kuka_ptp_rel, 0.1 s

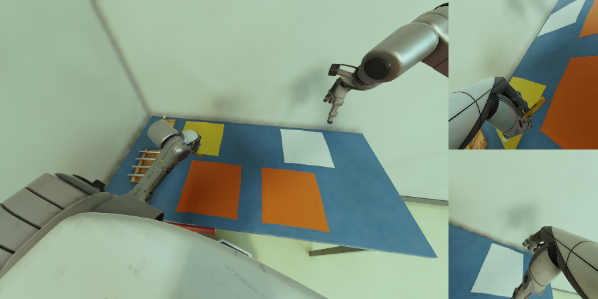R joints 78 52 -53 97 -120 86 -123, 670 -126 464, 0 0 -100, 100 0 0, 104, tips 9 -10 133, 25 112 135, 7 113 135, -11 113 131. L joints -4 26 -5 139 17 -93 8, 457 342 226, 1 14 -99, -98 21 2, 7, tips 16 -35 134, 24 -58 135, 7 -58 136, -11 -55 131. Torso joints 848. Base. Head 24 52. Camera 124 31 791, 56 25 -79, 41 -91 0

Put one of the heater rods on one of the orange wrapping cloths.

R: PTP_REL {A1 0.12, A2 0.00, A3 0.04, A4 -0.07, A5 0.10, A6 0.09, A7 -0.06}
L: PTP_REL {A1 0.13, A2 -2.74, A3 -3.32, A4 0.60, A5 -6.13, A6 -2.08, A7 3.07}
L: GRIP(0.0)
SET_torso({t1 -1.4})
